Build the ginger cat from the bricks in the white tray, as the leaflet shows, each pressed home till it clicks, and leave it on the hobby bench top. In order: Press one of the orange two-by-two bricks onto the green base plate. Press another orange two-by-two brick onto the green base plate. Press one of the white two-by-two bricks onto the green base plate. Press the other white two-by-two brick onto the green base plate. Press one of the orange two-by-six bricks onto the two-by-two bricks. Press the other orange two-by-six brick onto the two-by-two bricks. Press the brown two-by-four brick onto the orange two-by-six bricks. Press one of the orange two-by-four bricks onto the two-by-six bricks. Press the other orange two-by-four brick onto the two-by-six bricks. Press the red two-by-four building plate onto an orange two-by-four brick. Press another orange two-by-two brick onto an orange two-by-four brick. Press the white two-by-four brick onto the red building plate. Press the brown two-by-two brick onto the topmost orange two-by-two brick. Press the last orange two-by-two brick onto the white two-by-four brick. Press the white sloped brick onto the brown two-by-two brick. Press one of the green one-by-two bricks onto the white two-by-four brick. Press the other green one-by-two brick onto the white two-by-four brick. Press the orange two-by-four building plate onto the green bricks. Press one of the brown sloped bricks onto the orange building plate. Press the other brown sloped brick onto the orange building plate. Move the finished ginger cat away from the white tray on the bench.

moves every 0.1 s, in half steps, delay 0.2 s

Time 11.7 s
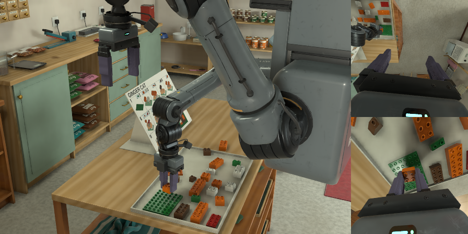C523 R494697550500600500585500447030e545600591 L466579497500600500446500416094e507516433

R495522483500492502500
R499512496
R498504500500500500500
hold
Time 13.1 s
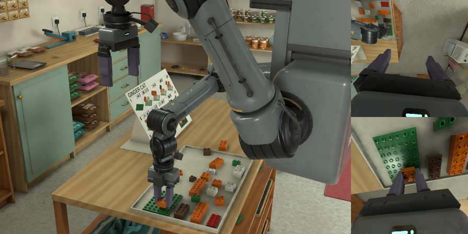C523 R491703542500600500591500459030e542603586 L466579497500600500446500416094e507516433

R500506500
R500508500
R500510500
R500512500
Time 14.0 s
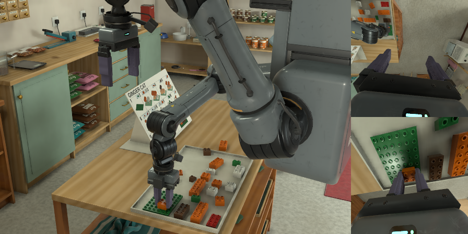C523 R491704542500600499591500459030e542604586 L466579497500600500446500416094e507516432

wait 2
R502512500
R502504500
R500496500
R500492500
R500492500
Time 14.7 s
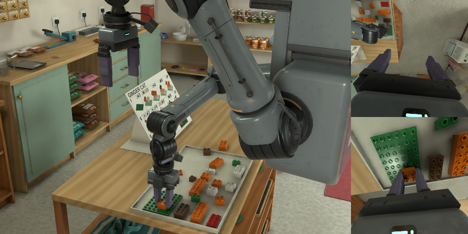C523 R491704542500600500591500459030e542604586 L466579497500600500446500416094e507516433

hold
hold
hold
hold
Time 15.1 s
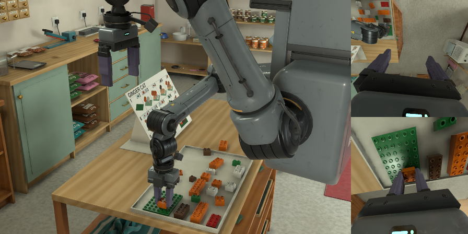C523 R491703542500600500591500459030e542603586 L466579497500600500446500416094e507516433

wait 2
R498502500
hold
R498504498
hold
R500506500
R500506502
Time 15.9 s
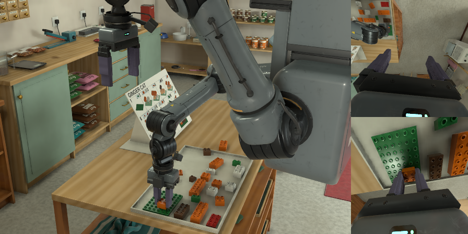C523 R491703542500600500591500459030e542604586 L466579497500600500446500416094e507516433

R500508500
R500508500
R500510500
R500514500
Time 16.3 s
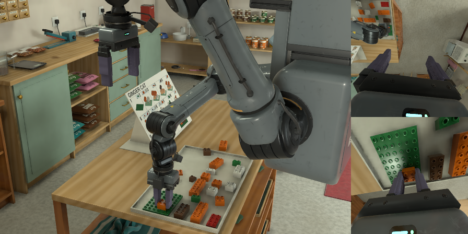C523 R491704542500600500591500459030e542604585 L466579497500600500446500416094e507516433

R500516500
R500516500
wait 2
R500508500
R500502500500500500510
R500500500500500500508
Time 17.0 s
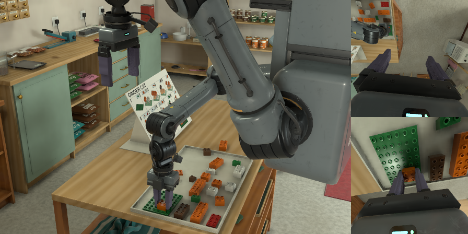C523 R491705542500600500591500459030e542605585 L466579497500600500446500416094e507516432

hold
hold
hold
hold
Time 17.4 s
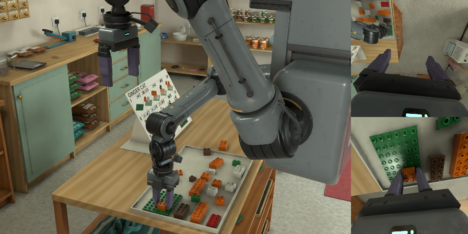C523 R491705542500600500591500459040e542605585 L466579497500600500446500416094e507516433

hold
hold
R500486500
R502470500500498500500
R513456504500496500500e503466517
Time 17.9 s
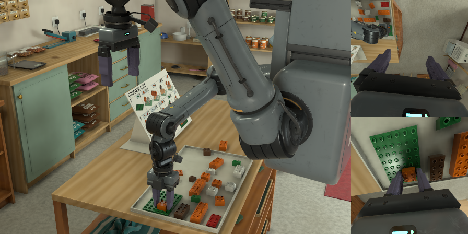C523 R491704542500600500591500459038e542604585 L466579497500600500446500416094e507516433

R533450508500492500500
R563464513500486500500
R590486518500480500500
R608498521500476500500
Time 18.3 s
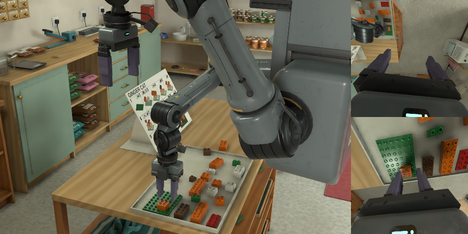C523 R499694544500600500594500465038e545597593 L466579497500600500446500416094e507516432

R614500522500474498500
R616502522500474498500
R610504521500476500500
R592512518500480500500e546502538
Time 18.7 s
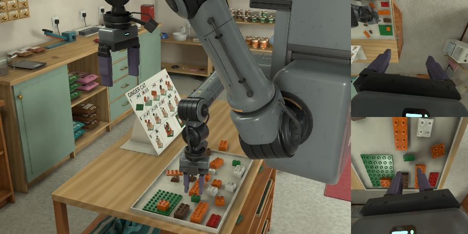C523 R523694548500600500599500484038e557597607 L466579497500600500446500416094e507516432

R569520514500486498500e532504526
R539524509500492498500
R516524503500496498500
R504514501
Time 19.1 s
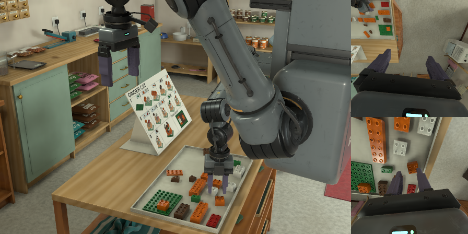C523 R539698552500600500600500496038e565598613 L466579497500600500446500416094e507516432

hold
hold
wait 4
R498506500
R498514498
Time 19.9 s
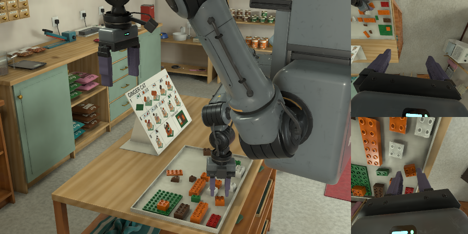C523 R539700552500600500600500496038e565599613 L466579497500600500446500416094e507516432

R500522498
R502528500
R500526500
R500516500
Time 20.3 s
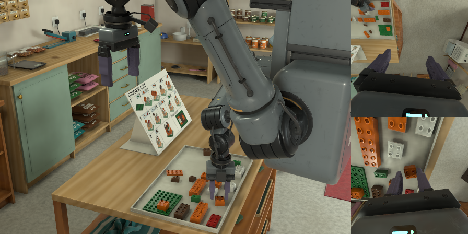C523 R539704551500600500600500496038e565602612 L466579497500600500446500416094e507516432

R500508500
hold
hold
R500498500500500502462
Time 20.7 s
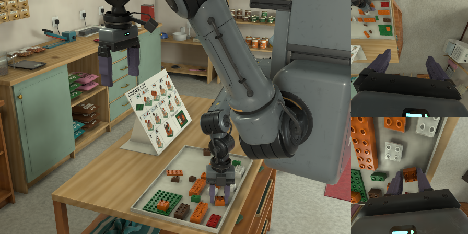C523 R539706551500600500600500496038e565604612 L466579497500600500446500416094e507516432

hold
hold
hold
hold
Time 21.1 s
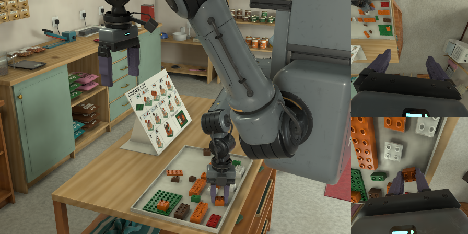C523 R540706551500600500600500496031e565604612 L466579497500600500446500416094e507516432

hold
R496486499
R488468500500494500500
R466442498500480498500
R444426494500464498500
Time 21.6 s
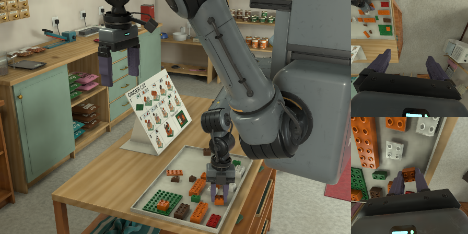C523 R538703551499600500600501498030e565602612 L466579497500600500446500416094e507516432

R412434491500448500500e456438470
R390454489500434500500
R380476488500428500500
R378492487500426500500
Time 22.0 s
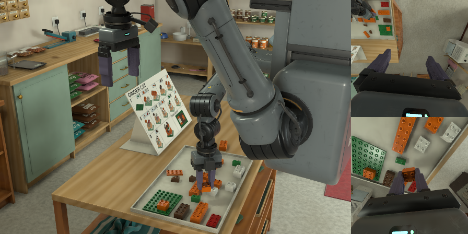C523 R517689549500600500591500542030e556590606 L466579497500600500446500416094e507516433

R378502487500426502500
R382508488500430502500
R404526490500440502500
R426540493500454502500
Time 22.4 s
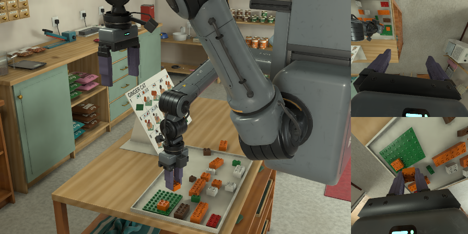C523 R494689547501600500561500579030e543587590 L466579497500600500446500416094e507516433

R458538497500474502500
R482528499502488502500
R498516502
hold
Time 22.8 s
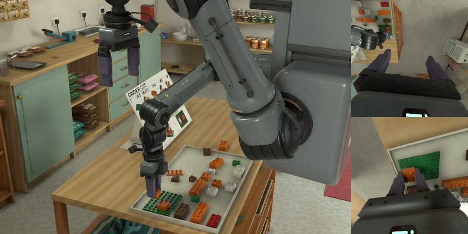C523 R483697546500600500541500591030e538591581 L466579497500600500446500416094e507516433

hold
hold
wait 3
R500510500
R502520498
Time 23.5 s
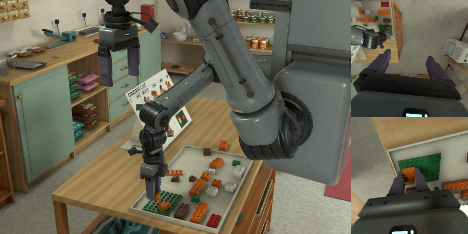C523 R483697546500600500541500591030e538592581 L466579497500600500446500416094e507516433

R505524497e497508493
R504522499
R502516498
R502512500
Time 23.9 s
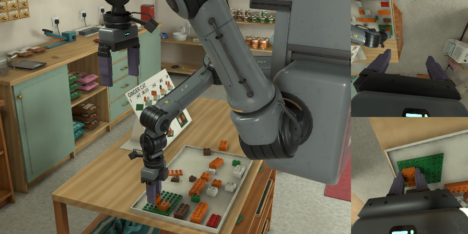C523 R483702545500600500541500591030e537594579 L466579497500600500446500416094e507516433

R500510502
R500508500
R500508500
R500508500
